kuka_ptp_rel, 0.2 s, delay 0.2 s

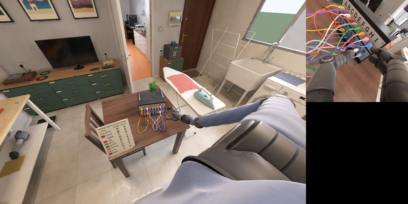R joints 5 75 -59 102 28 -7 126, 669 -560 884, 89 18 -41, 38 -80 46, 42, tips 0 -18 177, 15 47 178, -15 47 178. Torso joints 917. Base. Camera 123 -55 1738, 61 -39 -69, -54 -84 0

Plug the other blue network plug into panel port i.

PTP_REL {A1 0.21, A2 -0.67, A3 0.11, A4 0.06, A5 -0.27, A6 -0.48, A7 -0.51}
GRIP(42.1)
